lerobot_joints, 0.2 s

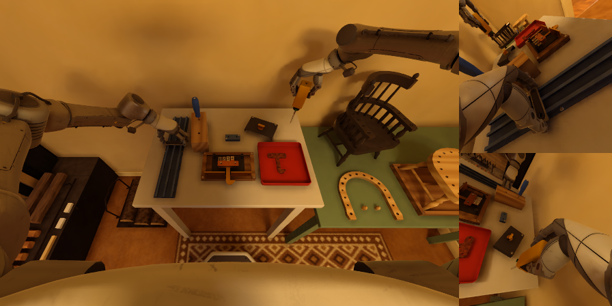R joints 81 63 -87 81 123 -45 -44, 739 -290 223, 4 -2 -100, 43 90 0, 36, tips 14 23 134, 24 75 135, 7 75 136, -11 75 131. L joints 67 51 -110 59 -18 48 68, 648 257 21, 0 -1 -100, 1 100 -1, 84, tips 10 0 134, 26 -100 135, 7 -101 136, -11 -44 65. Torso joints 845. Base. Head 0 55. Camera 130 0 681, 57 0 -82, 0 -100 0
{"right_j1.pos": 81.3, "right_j2.pos": 62.8, "right_j3.pos": -87.2, "right_j4.pos": 81.0, "right_j5.pos": 122.6, "right_j6.pos": -44.6, "right_j7.pos": -44.5, "right_grip.pos": 34, "right_thumb_x.pos": 14.1, "right_thumb_y.pos": 23.2, "right_thumb_z.pos": 133.7, "right_index_x.pos": 24.5, "right_index_y.pos": 74.9, "right_index_z.pos": 135.5, "right_middle_x.pos": 6.8, "right_middle_y.pos": 75.4, "right_middle_z.pos": 135.5, "right_ring_x.pos": -10.6, "right_ring_y.pos": 75.4, "right_ring_z.pos": 131.2, "left_j1.pos": 66.9, "left_j2.pos": 50.5, "left_j3.pos": -109.8, "left_j4.pos": 59.5, "left_j5.pos": -17.9, "left_j6.pos": 47.6, "left_j7.pos": 67.7, "left_grip.pos": 81, "left_thumb_x.pos": 10.3, "left_thumb_y.pos": -0.2, "left_thumb_z.pos": 134.2, "left_index_x.pos": 25.6, "left_index_y.pos": -100.1, "left_index_z.pos": 135.5, "left_middle_x.pos": 6.7, "left_middle_y.pos": -100.6, "left_middle_z.pos": 135.5, "left_ring_x.pos": -10.6, "left_ring_y.pos": -43.5, "left_ring_z.pos": 65.4, "t1.pos": 845.0, "forward.pos": 0.0, "left.pos": 0.0, "turn_left.pos": 0.0, "pan.pos": 0.0, "tilt.pos": 54.9}

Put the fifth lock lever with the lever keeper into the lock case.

{"right_j1.pos": 81.3, "right_j2.pos": 62.9, "right_j3.pos": -87.3, "right_j4.pos": 81.1, "right_j5.pos": 122.5, "right_j6.pos": -44.5, "right_j7.pos": -44.3, "right_grip.pos": 20, "right_thumb_x.pos": 20.1, "right_thumb_y.pos": 62.2, "right_thumb_z.pos": 119.7, "right_index_x.pos": 22.4, "right_index_y.pos": 52.1, "right_index_z.pos": 127.5, "right_middle_x.pos": 6.4, "right_middle_y.pos": 63.3, "right_middle_z.pos": 131.4, "right_ring_x.pos": -10.3, "right_ring_y.pos": 70.0, "right_ring_z.pos": 130.2, "left_j1.pos": 67.4, "left_j2.pos": 51.0, "left_j3.pos": -109.9, "left_j4.pos": 60.2, "left_j5.pos": -18.0, "left_j6.pos": 47.6, "left_j7.pos": 68.1, "left_grip.pos": 67, "left_thumb_x.pos": 10.2, "left_thumb_y.pos": -9.1, "left_thumb_z.pos": 135.0, "left_index_x.pos": 25.3, "left_index_y.pos": -95.3, "left_index_z.pos": 136.4, "left_middle_x.pos": 6.6, "left_middle_y.pos": -97.1, "left_middle_z.pos": 135.5, "left_ring_x.pos": -10.6, "left_ring_y.pos": -44.5, "left_ring_z.pos": 62.4, "t1.pos": 845.2, "forward.pos": 0.0, "left.pos": -0.1, "turn_left.pos": 0.0, "pan.pos": 0.0, "tilt.pos": 54.9}
